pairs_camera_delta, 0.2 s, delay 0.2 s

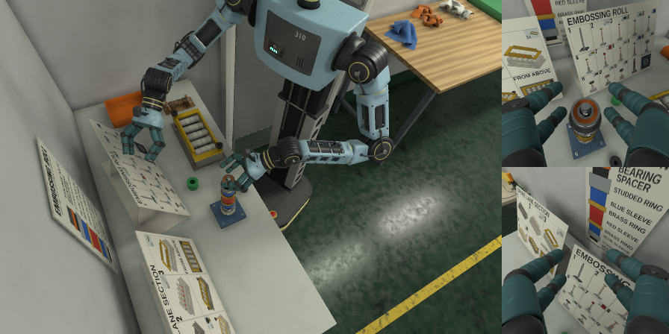R -329 -41 917, -25 97 1, -96 -25 9, 51, tips 19 -34 131, 19 34 131, -19 34 131, -19 -34 131. L -75 32 1006, -87 36 33, -15 -83 53, 56, tips 19 36 131, 19 -36 131, -19 -33 131, -19 33 131. Base. Camera 1893, 7 -55 -83

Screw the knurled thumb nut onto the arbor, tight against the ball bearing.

R: position x=+0 y=+0 z=+0 grip=+1 thumb thumb_x=+0 thumb_y=+0 thumb_z=+0 index index_x=+0 index_y=+0 index_z=+0 middle middle_x=+0 middle_y=-1 middle_z=+0 ring ring_x=+0 ring_y=+0 ring_z=+0 | L: position x=+3 y=+0 z=+0 grip=+1 thumb thumb_x=+0 thumb_y=+0 thumb_z=+0 index index_x=+0 index_y=+0 index_z=+0 middle middle_x=+0 middle_y=-3 middle_z=+0 ring ring_x=+0 ring_y=+3 ring_z=+0 | base forward=+0 left=+0 turn_left=+0.0
